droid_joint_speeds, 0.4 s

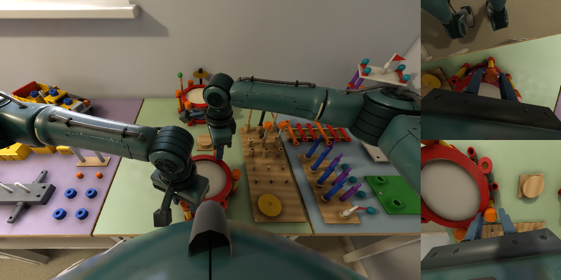R joints 79 16 -90 86 79 -86 -30, 465 -22 109, 0 -1 -100, 98 18 0, 36. L joints 81 28 -99 126 76 -84 75, 299 61 109, 0 0 -100, 41 91 0, 36. Torso joints 374. Base. Head 0 48. Camera 108 0 553, 67 0 -74, 0 -100 0

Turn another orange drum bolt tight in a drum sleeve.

[0.08, 0.01, -0.11, 0.02, 0.08, 0.10, -2.15, 0.67, -0.20, 0.02, 0.19, 0.00, -0.10, -0.18, 2.03, 0.67, 0.001, 0.000, 0.000, 0.000, 0.00, 0.00]
